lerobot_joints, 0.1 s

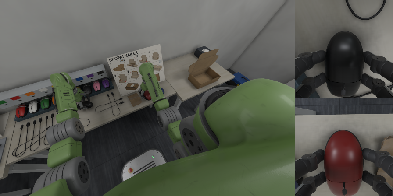R joints 7 -8 69 47 52 -137 -44, 523 -251 812, 0 0 -100, 1 100 0, 48, tips 18 -32 146, 18 32 146, -18 32 146, -18 -32 146. L joints 0 33 35 31 138 123 112, 654 199 816, 0 0 -100, -91 42 0, 47, tips 18 32 146, 18 -31 146, -18 -32 146, -18 32 146. Torso joints 639. Base. Camera 99 -33 1473, 49 -26 -83, -46 -89 0
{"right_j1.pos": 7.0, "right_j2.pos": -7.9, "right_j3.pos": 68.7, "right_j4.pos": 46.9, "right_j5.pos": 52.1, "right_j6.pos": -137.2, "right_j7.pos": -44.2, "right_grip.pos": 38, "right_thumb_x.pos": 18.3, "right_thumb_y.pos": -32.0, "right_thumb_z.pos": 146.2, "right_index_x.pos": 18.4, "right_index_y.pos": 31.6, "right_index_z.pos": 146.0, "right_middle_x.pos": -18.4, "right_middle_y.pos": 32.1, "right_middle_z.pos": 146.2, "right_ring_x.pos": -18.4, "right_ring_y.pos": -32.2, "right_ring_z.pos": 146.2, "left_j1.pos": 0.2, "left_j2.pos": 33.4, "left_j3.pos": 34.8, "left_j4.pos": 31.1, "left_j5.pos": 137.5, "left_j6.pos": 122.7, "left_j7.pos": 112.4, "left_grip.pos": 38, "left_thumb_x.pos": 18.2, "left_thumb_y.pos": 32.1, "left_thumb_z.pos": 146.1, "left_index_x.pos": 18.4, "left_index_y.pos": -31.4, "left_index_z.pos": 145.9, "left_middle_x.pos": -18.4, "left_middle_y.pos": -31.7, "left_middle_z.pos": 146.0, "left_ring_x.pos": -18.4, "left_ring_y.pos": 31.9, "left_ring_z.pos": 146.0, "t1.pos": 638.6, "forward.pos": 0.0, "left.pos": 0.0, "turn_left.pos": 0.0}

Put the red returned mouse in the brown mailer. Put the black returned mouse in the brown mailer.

{"right_j1.pos": 6.6, "right_j2.pos": -8.6, "right_j3.pos": 75.8, "right_j4.pos": 43.5, "right_j5.pos": 56.5, "right_j6.pos": -143.2, "right_j7.pos": -39.4, "right_grip.pos": 26, "right_thumb_x.pos": 18.3, "right_thumb_y.pos": -18.0, "right_thumb_z.pos": 142.2, "right_index_x.pos": 18.4, "right_index_y.pos": 10.6, "right_index_z.pos": 140.0, "right_middle_x.pos": -18.4, "right_middle_y.pos": 10.0, "right_middle_z.pos": 140.2, "right_ring_x.pos": -18.4, "right_ring_y.pos": -10.2, "right_ring_z.pos": 140.2, "left_j1.pos": 0.0, "left_j2.pos": 31.5, "left_j3.pos": 42.5, "left_j4.pos": 30.2, "left_j5.pos": 132.6, "left_j6.pos": 130.7, "left_j7.pos": 105.2, "left_grip.pos": 26, "left_thumb_x.pos": 18.2, "left_thumb_y.pos": 17.0, "left_thumb_z.pos": 142.2, "left_index_x.pos": 18.4, "left_index_y.pos": -8.3, "left_index_z.pos": 139.9, "left_middle_x.pos": -18.4, "left_middle_y.pos": -8.7, "left_middle_z.pos": 140.0, "left_ring_x.pos": -18.4, "left_ring_y.pos": 8.8, "left_ring_z.pos": 140.0, "t1.pos": 638.7, "forward.pos": 0.0, "left.pos": 0.0, "turn_left.pos": 0.0}
